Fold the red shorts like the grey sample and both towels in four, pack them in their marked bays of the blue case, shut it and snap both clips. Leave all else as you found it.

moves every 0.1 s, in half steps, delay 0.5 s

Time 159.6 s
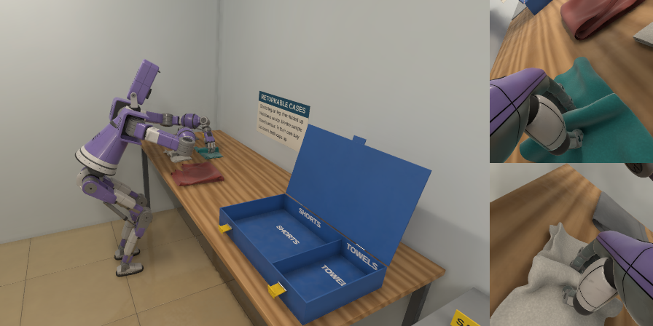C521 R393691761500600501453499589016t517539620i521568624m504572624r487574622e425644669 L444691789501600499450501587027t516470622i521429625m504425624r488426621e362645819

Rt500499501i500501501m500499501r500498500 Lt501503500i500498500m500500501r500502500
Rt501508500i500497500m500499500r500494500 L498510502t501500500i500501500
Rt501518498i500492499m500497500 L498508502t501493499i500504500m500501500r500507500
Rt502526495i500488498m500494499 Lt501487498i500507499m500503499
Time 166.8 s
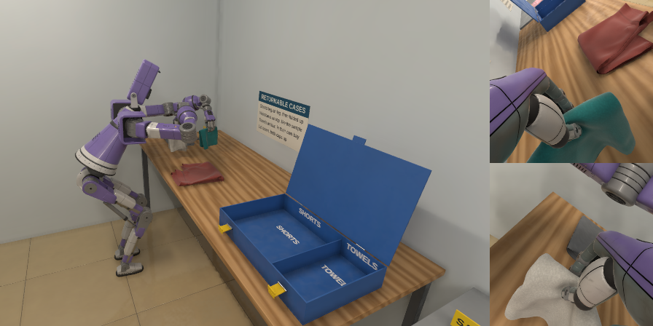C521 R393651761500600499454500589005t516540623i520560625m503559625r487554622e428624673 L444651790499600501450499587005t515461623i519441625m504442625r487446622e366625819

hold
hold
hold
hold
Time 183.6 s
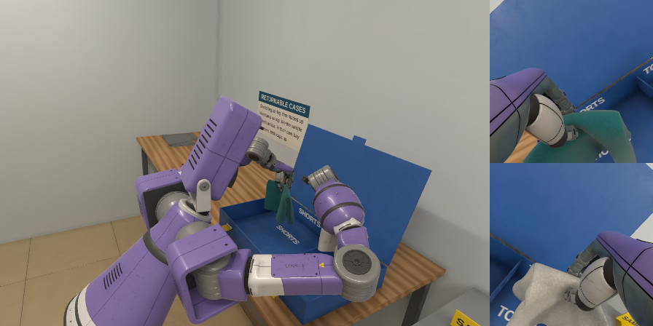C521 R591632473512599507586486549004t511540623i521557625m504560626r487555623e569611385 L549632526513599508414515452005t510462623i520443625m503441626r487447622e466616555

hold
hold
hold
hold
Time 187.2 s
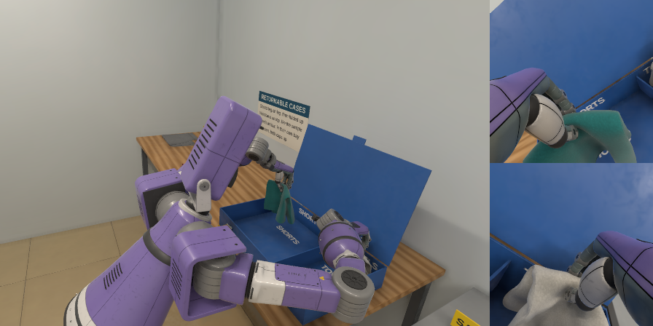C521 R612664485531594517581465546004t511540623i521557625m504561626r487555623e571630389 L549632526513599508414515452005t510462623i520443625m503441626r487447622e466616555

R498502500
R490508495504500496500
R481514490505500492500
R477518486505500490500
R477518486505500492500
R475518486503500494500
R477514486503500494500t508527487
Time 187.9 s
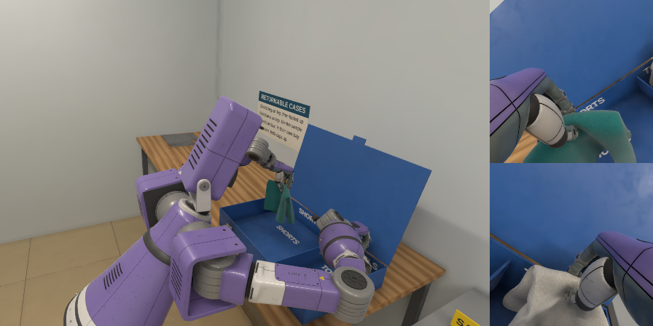C521 R612664485531594517581465546004t511540623i521557625m504561626r487555623e571630389 L549632526513599508414515452005t510462623i520443625m503441626r487447622e466616555

R475516486503500494500
R477516486503500494500
R477518486503500494500
R477516488
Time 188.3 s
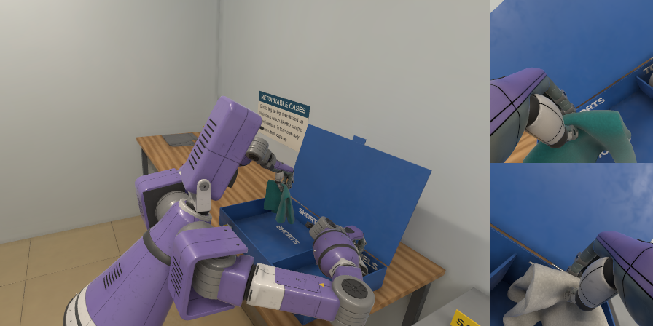C521 R608668483536591521579458545004t511540623i521557625m504561626r487555623e570634385 L549632526513599508414515452005t510462623i520443625m503441626r487447622e466616555

R477520488502500498500e497506488
R479520488502500496500
R481520490502500496500
R479522490502500498500
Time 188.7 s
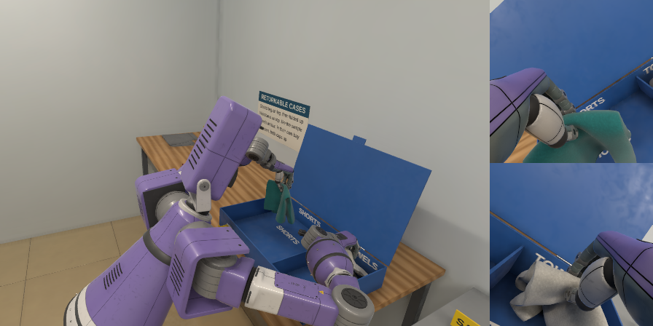C521 R603671480541588523577453544004t511540623i521557625m504561626r487555623e569638381 L549632526513599508414515452005t510462623i520443625m503441626r487447622e466616555

R479522488502500498500
R479522488502500496500
R481522488
R481522490
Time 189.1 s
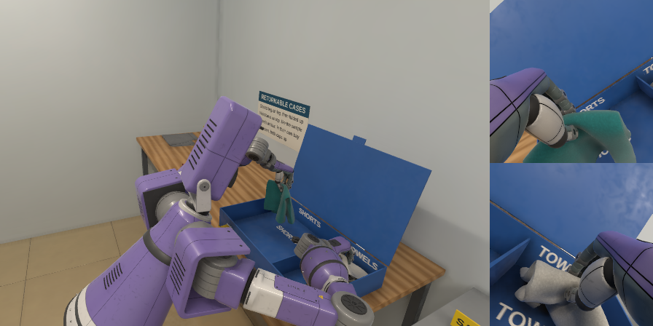C521 R598675477543587525575450543004t511540622i521557625m504561626r487555623e568640379 L549632526513599508414515452005t510462623i520443625m503441626r487447622e466616555

R481522490
R481522490
R479522490
R481518490
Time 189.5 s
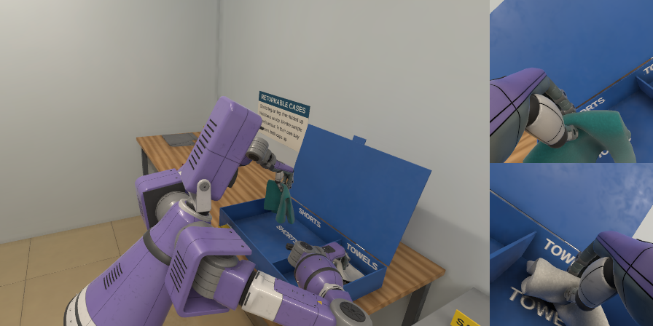C521 R594679475545585526574448542004t511540622i522557626m504561627r487555623e566643377 L549632526513599508414515452005t510462623i520443625m503441626r487447622e466616555

R487512493
hold
R500502500
Re502494502
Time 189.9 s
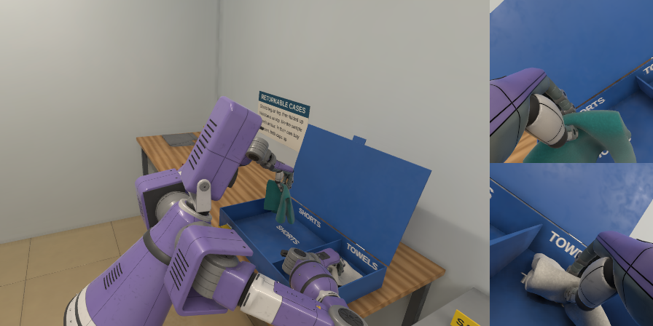C521 R590684472546585526574448542004t511540622i522558626m504561627r487555623e565646375 L549632526513599508414515452005t510462623i520443625m503441626r487447622e466616555

hold
hold
Rt508527488
Rt507520492i499487494m500490495r500499499
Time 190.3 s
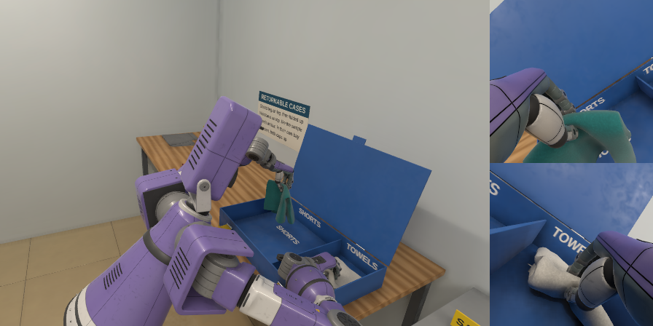C521 R587686471546585526574447542004t511540622i522558626m504561627r487555623e564648374 L549632526513599508414515452005t510462623i520443625m503441626r487447622e466616555

Rt505506499i499495498m500494498r500502499
Rt504495502i499501500m500498499r501505499
Rt505492502i499503500m501500499r501506499
Rt505494501i499502500m501499498
R498498500t504492500i500505499m501503498r500505500
R498498500500502500500t502496499i500502499m500501499r500501500
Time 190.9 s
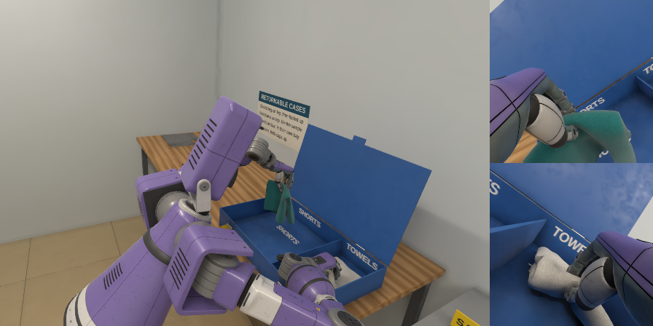C521 R587687471545585526574448542004t511540623i522558626m504561627r487556623e565647374 L549632526513599508414515452005t510462623i520443625m503441626r487447622e466616555

Rt501493499i500505499m500505500r500504500
R498500500500500502500t499498500i500503501
R496500498498500504500t499497501i500505501m500506501r500506500
R494496495496500504500t499498500i500504500m500505500r500505500
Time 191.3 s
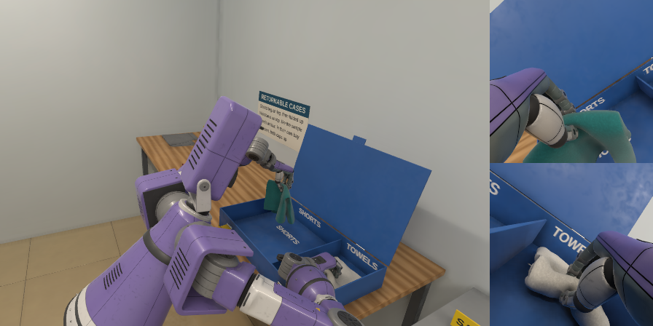C521 R587686471546585526574448542014t515532625i521561626m504561625r488562622e565647375 L549632526513599508414515452005t510462623i520443625m503441626r487447622e466616555

R487494491497500506500t499497500i500504500m500505500r500505500
R481494488497500506500t499499500i500501500m500501500r500501500
R475492486495500508500t499496500i500504500m500504500r500504500
R475492486495500508500t500497500
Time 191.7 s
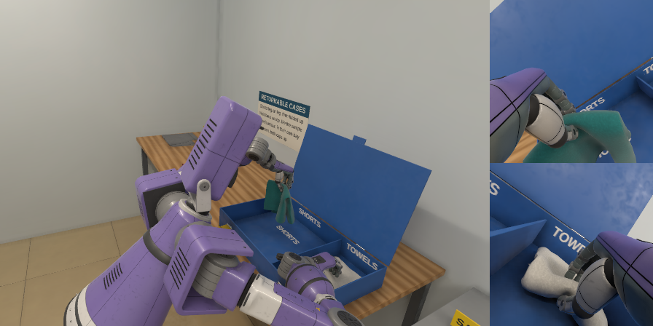C521 R587686471545586526575448542025t516526624i521566625m504565625r488566622e565647375 L549632526513599508414515452005t510462623i520443625m503441626r487447622e466616555

R483496491
hold
hold
R500500500
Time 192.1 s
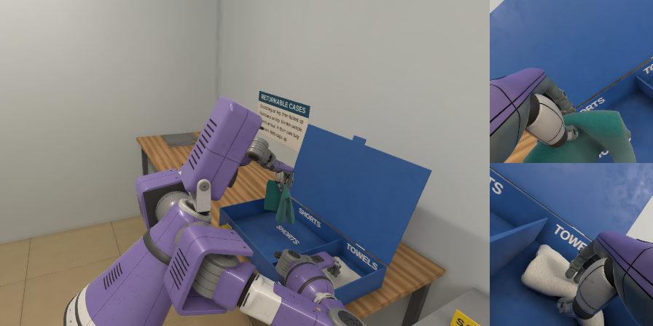C521 R584685469541588523577453543031t515524625i521570625m504570625r488570622e565646374 L549632526513599508414515452005t510462623i520443625m503441626r487447622e466616555

R500494498498500502500t500497500i500503500m500502500r500502500
R496466494493500511500r500503500e508470499
R491438491488500521500i500502500r500502500e512448503
R491420487486500525500t500496500i500503500m500504500r500504500e512436501
R492418481486500525500t500497500i500502500m500503500r500502500e508440495
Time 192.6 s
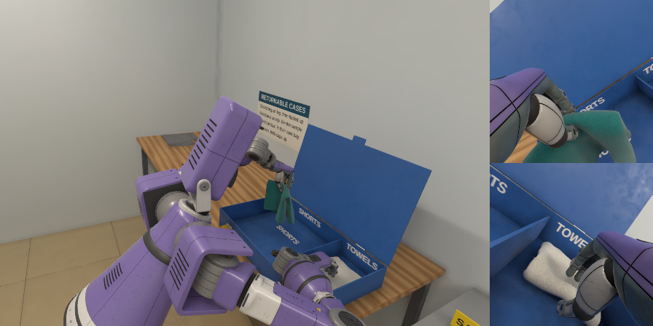C521 R581684467538590522578456544037t515521624i521573625m504573625r488574622e565646373 L549632526513599508414515452005t510462623i520443625m503441626r487447622e466616555

R499414470488500523500t500495500i500505500m500505500r500505500e502440478
R508414457490500519500t500498500i500502500m500502500r500502500e493442466
R517418444491500517500t500495500i500505500m500504500r500505500
R521432436491500515500t500498500i500502500m500502500r500502500
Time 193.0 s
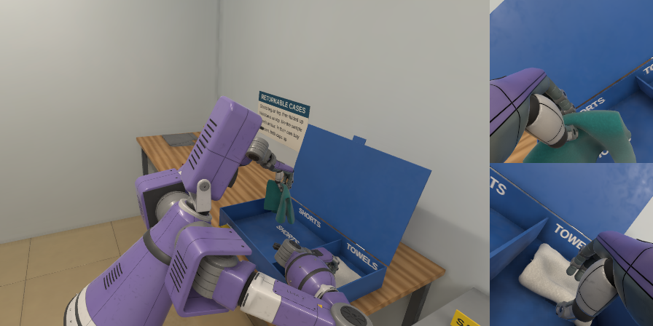C521 R579678466532593518581464546042t515518624i521576625m504575625r488576622e566640373 L549632526513599508414515452005t510462623i520443625m503441626r487447622e466616555

R522452432493500513500t500496500i500504500m500504500r500504500
R524468430495500508500t500498500i500502500m500502500r500502500
R526476424497500506500t500496500i500504500m500504500r500504500
R529478417497500506500t500498500i500502500m500502500r500502500
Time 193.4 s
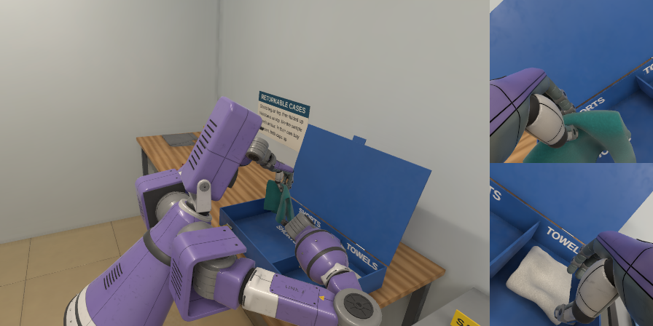C521 R579660459516598509586481548051t515514624i521580625m504580625r488580622e566628369 L549632526513599508414515452005t510462623i520443625m503441626r487447622e466616555

R531484413495500506500t500497500i500503500m500503500r500503500
R534486407495500506500
R536490401497500506500t500497500i500503500m500503500r500503500
R534494403497500506500
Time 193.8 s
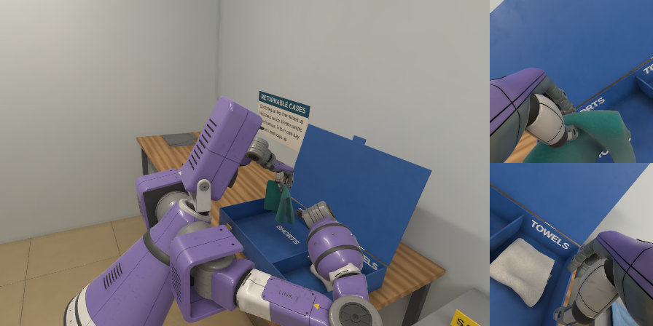C521 R583649445507600504587491549057t515511624i521583625m504583625r487584622e561622357 L549632526513599508414515452005t510462623i520443625m503441626r487447622e466616555

R521498440
R508500477
hold
hold
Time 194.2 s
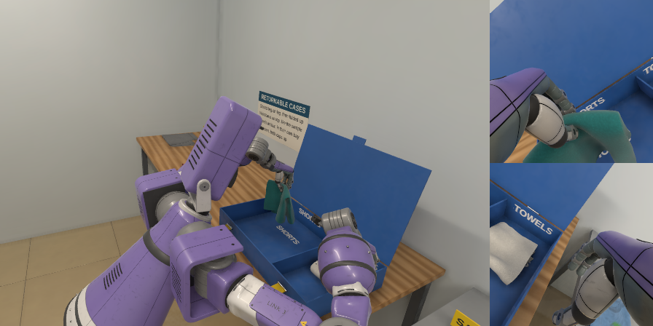C521 R589646427503600501587497550063t515508624i521586625m504586625r487587622e551622344 L549632526513599508414515452005t510462623i520443625m503441626r487447622e466616555

hold
hold
hold
hold
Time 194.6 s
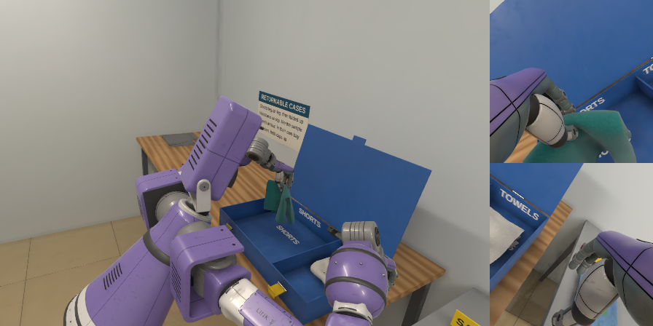C521 R594645413500600500587500550067t515506624i521588625m504588625r487589622e543622336 L549632526513599508414515452005t510462623i520443625m503441626r487447622e466616555

hold
hold
hold
hold
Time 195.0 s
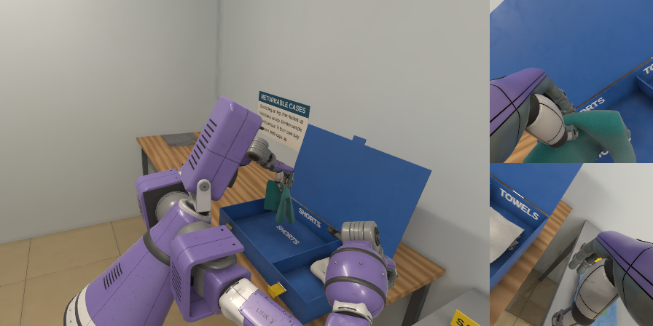C521 R594645413500600500587500550067t515506624i521588625m504588625r487589622e544622336 L549632526513599508414515452005t510462623i520443625m503441626r487447622e466616555

hold
hold
Lt508473488i500516493m501510495
Lt507479492i500513495m501509496
